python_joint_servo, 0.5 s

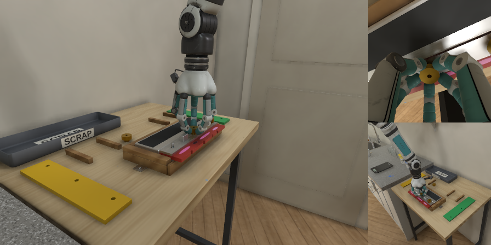R joints 31 48 110 0 22 158, 469 -245 63, 0 0 -100, -99 15 0, 26, tips 0 -21 147, 20 -7 146, 12 17 146, -13 17 147, -20 -7 146. Torso joints 882. Base. Camera 396 293 258, 17 -93 -32, -98 -19 3
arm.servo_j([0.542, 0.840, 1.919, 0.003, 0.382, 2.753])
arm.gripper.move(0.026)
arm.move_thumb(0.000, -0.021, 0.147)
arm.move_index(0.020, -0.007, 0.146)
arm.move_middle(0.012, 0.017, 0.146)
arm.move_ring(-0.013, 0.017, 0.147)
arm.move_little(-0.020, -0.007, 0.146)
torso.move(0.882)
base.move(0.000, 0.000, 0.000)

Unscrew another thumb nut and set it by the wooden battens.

arm.servo_j([0.539, 0.840, 1.918, -0.009, 0.385, 1.719])
arm.gripper.move(0.008)
arm.move_thumb(0.000, -0.009, 0.140)
arm.move_index(0.005, -0.002, 0.137)
arm.move_middle(0.002, 0.002, 0.137)
arm.move_ring(-0.002, 0.003, 0.137)
arm.move_little(-0.006, -0.002, 0.137)
